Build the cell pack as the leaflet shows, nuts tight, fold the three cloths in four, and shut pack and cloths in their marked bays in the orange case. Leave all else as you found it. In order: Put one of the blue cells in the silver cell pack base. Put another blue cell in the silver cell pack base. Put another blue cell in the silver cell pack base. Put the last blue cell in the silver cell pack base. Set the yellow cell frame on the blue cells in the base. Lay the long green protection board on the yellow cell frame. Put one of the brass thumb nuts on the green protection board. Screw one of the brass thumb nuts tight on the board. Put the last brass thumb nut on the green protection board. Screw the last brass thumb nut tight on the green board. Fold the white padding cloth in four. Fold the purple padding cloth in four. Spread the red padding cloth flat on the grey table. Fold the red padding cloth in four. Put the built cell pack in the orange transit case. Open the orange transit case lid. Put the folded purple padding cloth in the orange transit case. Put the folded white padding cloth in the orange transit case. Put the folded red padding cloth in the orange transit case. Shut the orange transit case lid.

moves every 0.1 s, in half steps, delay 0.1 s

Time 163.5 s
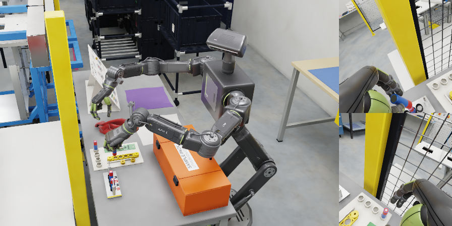C534 R424770636515594471413499450040t515519624i524574625m506574625r490540566l479540559e481743725 L447764571495598521597500525011t515466624i524440625m506440625r490458558l478459552e546737547

R476536468524494516500 L487548479475500493500
R476536470526494515500 L490552482477500494500t502493498m500504498r500499499
R477540473524494516500 L494560487484500496500
R480544477521494514500 L498566494489500499500
R487554483514496510500 L500566500
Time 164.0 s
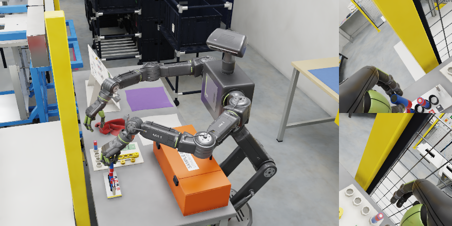C534 R416782628503600494417500444040t515519624i524574625m506574625r490540566l479540559e482741706 L443780564500600502597499525011t516467624i524440625m506441625r490458557l478459552e541740550

R495560491508498506500 L503562503e499520502
R500550500 L503544503e497514503
R501530502 L503524503
R501514504 L503510503500500500500
R505502503
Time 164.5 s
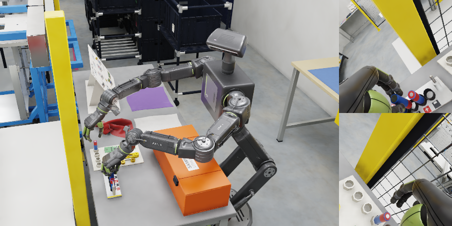C534 R414795626500600500418500443040t515519624i524574625m506574625r490540566l479540559e484746698 L443793564500600501597500525011t516467624i524440625m506441625r490458557l478459552e542746550

R505496503
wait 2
Lt500493498
L501496504
R504496505
L501496504
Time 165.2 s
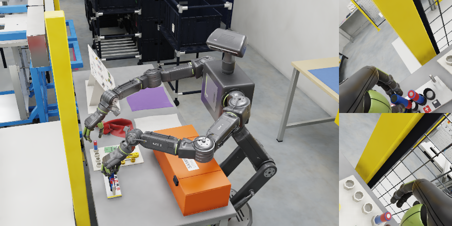C534 R414795626500600500418500443040t515519624i524574625m506574625r490540566l479540559e484746699 L443794564500600501597500525011t516467624i524440625m506441625r490458557l478459552e542746550

hold
hold
hold
L501498502
L501502502
L501506504
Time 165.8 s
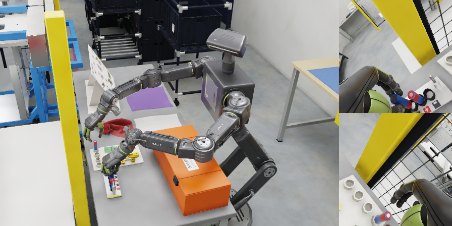C534 R414795626500600500418500443040t515519624i524574625m506574625r490540566l479540559e484746699 L443794564500600501597500525011t516467624i524440625m506441625r490458557l478459552e542746550

L503508503
L503508503
L503508503
L503508503
L501508502
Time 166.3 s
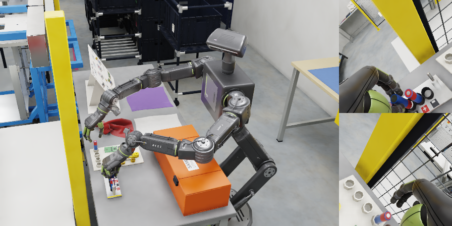C534 R414795626500600500418500443040t515519624i524574625m506574625r490540566l479540559e484746699 L443797564500600501597500525011t516467624i524440625m506441625r490458557l478459552e542747550

L501508502
L503508503
L503508503
L503508503
L501506504
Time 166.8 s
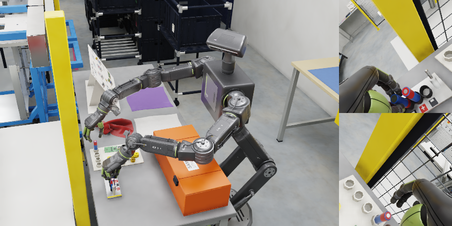C534 R414795626500600500418500443040t515519624i524574625m506574625r490540566l479540559e484746699 L443800564500600501597500525011t516467624i524440625m506441625r490458557l478459552e542749550

L501504504
L502502501
hold
L502496501
hold
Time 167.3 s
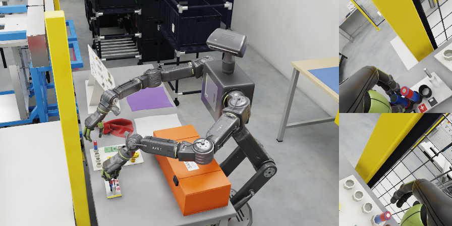C534 R414794626500600500418500443040t515519624i524574625m506574625r490540566l479540559e484746699 L443801564500600501597500525011t516467624i524440625m506441625r490458557l478459552e542750551

hold
L501498504
hold
hold
Lt500496499i500502500m500502499
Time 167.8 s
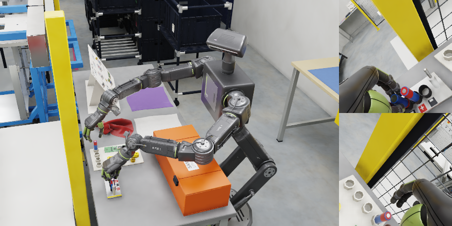C534 R414794626500600500418500443040t515519624i524574625m506574625r490540566l479540559e484746699 L443801564500600501597500525011t516467624i524440625m506441625r490458557l478459552e542749551

Lt500499500i500501500m500501500
Lt500502500i500498500m500498500
Lt500504500i500496500m500496500
Lt500508500i500492500m500491500r500501502l500501501
Li500493500m500492500r500501504
Ll501502503
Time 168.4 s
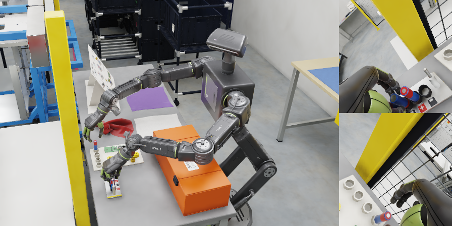C534 R414795626500600500418500443040t515519624i524574625m506574625r490540566l479540559e484746699 L443801564500600501597500525023t515473624i524434625m506434625r490458558l478459553e542750551

Ll501502503
L502496501r500500502l501501505
Lr500500502
Lr500500502
Lr500500502l500500502
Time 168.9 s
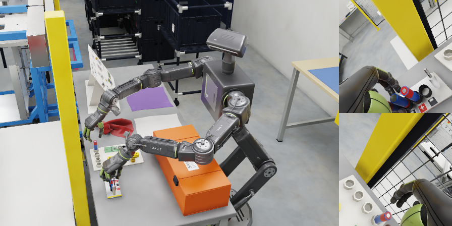C534 R414794626500600500418500443040t515519624i524574625m506574625r490540566l479540559e484746699 L443801564500600501597500525030t515476624i524431625m506431625r490459563l479461558e542750551

Lr500500502
hold
Lr500501501
R503500503t500503500m500499500 L503490503t500501500i500499500m500499500r500501501
R503506503t501508499i500497500m500497499r500500498l500500498 L501478504
R503514503t500502500i500499500m500499500r501500500l500499500 L501466504t500502500i500498500m500498500
R505520503t500505499i500497500m500497500r500500499l500500499 L501460504
R505522503t500499500i500501500m500501500r500500501l500500501 L501456502t500503500i500497500m500497500
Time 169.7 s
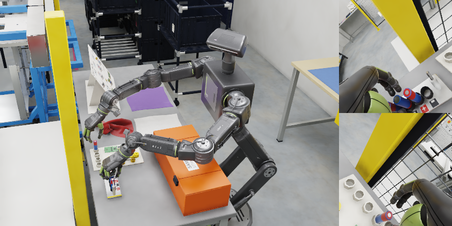C534 R414796626500600500418500443033t515524624i524572625m506572625r490540565l479539558e484747699 L443797564500600500597500525032t515477624i524430625m506430625r490460566l479461560e542748550

R503520503t500504500i500498500m500498500r500500499l501500500 L501454502
R501516504t500499500i500500501m500500501r500500501l500500501 L502458501498500499500t500503500i500497500m500497500
R502514501t500503500i500498500m500497500r500500499l500500499 L502460501
R503508503t500499500i499500500m500499500r500500501l500500501 L501472504500500500500t500501500
R503502503t500505499i500497499m500498499r500500499l500500499 L501486504
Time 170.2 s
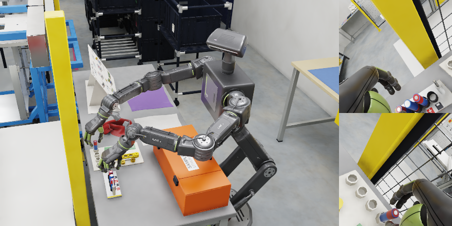C534 R414802626500600500418500443030t515526624i524571626m506571625r490540565l479539559e485750698 L443786564500600499597500525039t515480624i524426625m507426625r490460566l479461560e541744550

Rt499500500i500499500m500499500r500500501l500500501
Rt500504499i500497499m500497499r500500499l500500499
Rt500504500i500497500r500500497l501500497
Rt500502501i500496501m500496501r500500501l501500501
Ri500498501m500497501
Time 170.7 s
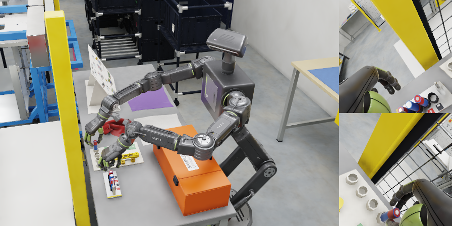C534 R414803626500600500418500443022t515530623i524567625m506567624r490540564l479539557e485750698 L443785564500600500597500525040t515480624i524426625m507426625r490460566l479461560e541743550

Rt500502501i500496500m500497501
Rt500504500i500494500m500495500
Rt500505500i500494500m500495500
Rt500505500i500494500m500495500
Rt500500499m500499500
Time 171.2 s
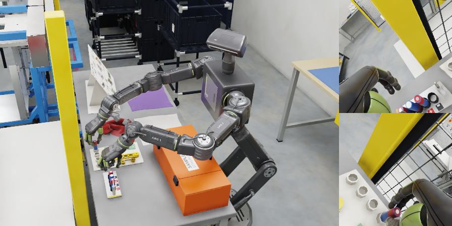C534 R414803626500600500418500443013t515533625i524561626m506561626r490540566l479539560e485750698 L443785564500600500597500525040t515480624i524426625m507426625r490460566l479461560e541743550

Rt500505498m500498499r500500499l500500499
Rt501509497i499497498m500497498r500500497l500500497
Rt501508498i499498499
Rt501506499r500500497l500500497
Rr500500497l500500498
